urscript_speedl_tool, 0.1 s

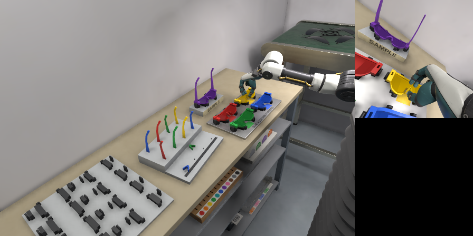R 300 646 1119, -1 100 2, -66 -2 75, 18, tips 15 31 124, 24 63 125, 7 63 125, -10 41 64, -21 39 59. Base. Camera 697, -5 56 82, 100 9 0

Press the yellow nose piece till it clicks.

speedl(in_tool([0.000, 0.000, -0.017, 0.00, 0.00, 0.00]), a=5)
rq_move(209)
set_thumb([0.000, 0.000, 0.000])
set_index([0.000, 0.000, 0.000])
set_middle([0.000, 0.000, 0.000])
set_ring([0.000, 0.000, 0.000])
set_little([-0.004, 0.000, 0.010])
set_base([0.000, 0.000, 0.00])
